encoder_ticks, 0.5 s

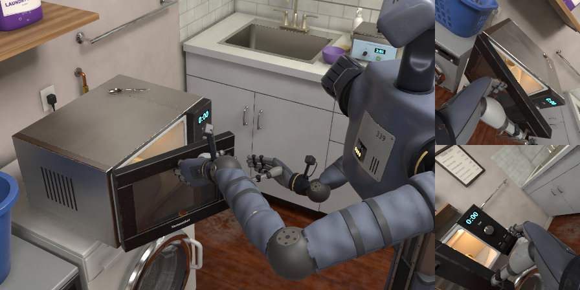R joints -53 16 -1 111 85 64 34, 236 -436 972, 96 -26 -5, -26 -97 0, 96, tips 15 -13 123, 21 106 124, 4 106 125, -13 107 122, -28 105 102. L joints 72 0 -92 86 54 -28 115, 433 -301 1135, -42 -83 -37, -89 30 35, 96, tips 15 12 123, 21 -105 124, 4 -106 125, -13 -107 122, -28 -104 102. Torso joints 860. Camera 691 803 1913, -22 -81 -54, -96 26 1
1442,2232,2031,3308,3014,2779,2438,96,15,-13,123,21,106,124,4,106,125,-13,107,122,-28,105,102,2865,2049,996,3025,2658,1725,3359,96,15,12,123,21,-105,124,4,-106,125,-13,-107,122,-28,-104,102,860

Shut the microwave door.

1443,2232,2031,3307,3014,2779,2438,96,15,-13,123,21,106,124,4,107,125,-13,107,122,-28,104,102,2789,1965,1026,2873,2615,1849,3367,96,15,12,123,21,-106,124,4,-106,125,-13,-107,122,-28,-104,102,860
